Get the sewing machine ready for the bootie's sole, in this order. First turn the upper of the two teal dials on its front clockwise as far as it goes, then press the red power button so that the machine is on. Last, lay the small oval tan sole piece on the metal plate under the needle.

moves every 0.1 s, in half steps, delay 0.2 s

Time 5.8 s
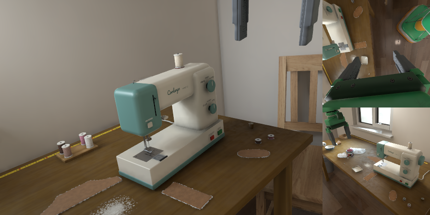C519 R543517363500599517574511433094e598426320

hold
R498506510502498502500
R497516526508496504500
R496528546514490505500
R495538564518482509496
R493540570520478511500
R493536568522474511500
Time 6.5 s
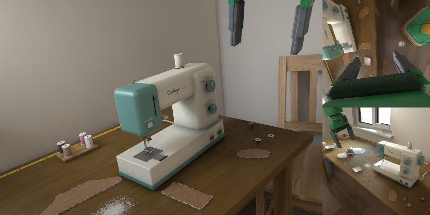C519 R542522373494597525578520441090e597429322

R495534564522472511500
R495532562523472513500
R497530562523472515500
R498530558523472515497
R498526556523472513500
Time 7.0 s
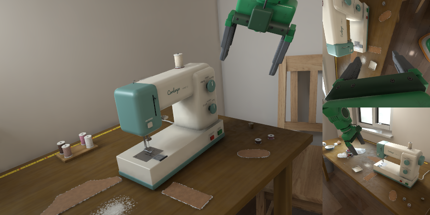C519 R540532390476589539586538467090e601435330

R500528554523472513500
R500524554523472515500
R502526552523472517500
R504526556523474517500
R504526558525476519497
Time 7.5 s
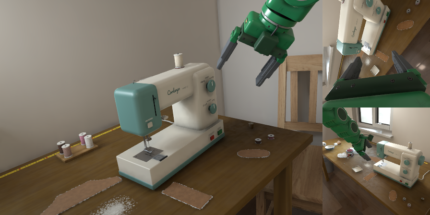C519 R539540405454576546585553498087e606442342

R507530560525480519500
R511530562527482519500
R511528564529486521500e488562551
R515530565531490521500
R519532567533494521500
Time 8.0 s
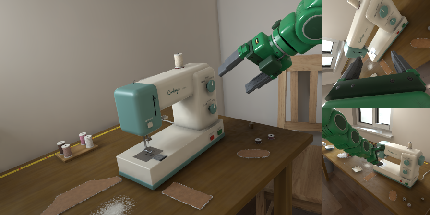C519 R540547420435557550574563524084e607452354

R519530569535500519496
R517526569537504516500e453594536
R515526569537506514495
R513524568535508513500
R507524560532506511500
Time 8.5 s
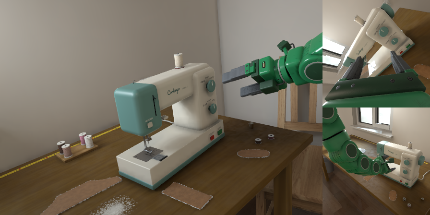C519 R544556440427526563563563546078e595478366

R500520558532504509500
R492518556530500505497
R488510547526498505500e494562546
R489510532518496503500
R497504518512496501500
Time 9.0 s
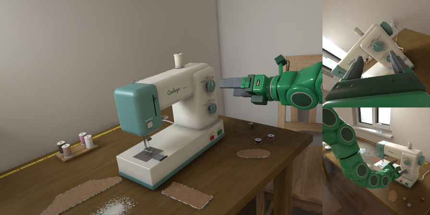C519 R542561455427504568560553560075e589498378

R498500508
R500500502
hold
R500500500500500500494
R494498506
R487498515500500500485
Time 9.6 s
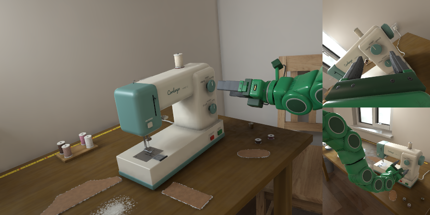C519 R542562458426500567558550564075e590502381

R477496525
R471496533500500500497
R471496533
R475496527
R479496521
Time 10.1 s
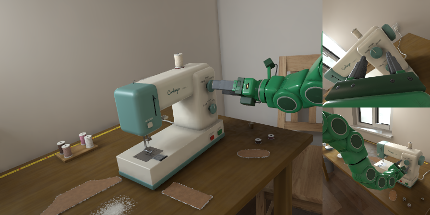C519 R537561463426500567558550564056e589503384

R485498519
R491498512
R496496506500500500497
hold
R500498500500500500482
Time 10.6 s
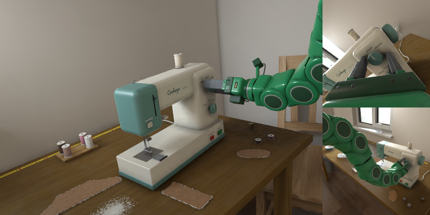C519 R531561468426500567558550564056e588504387

hold
hold
hold
R500500500500500500492
R500502500490500508500
R500502502479500521500
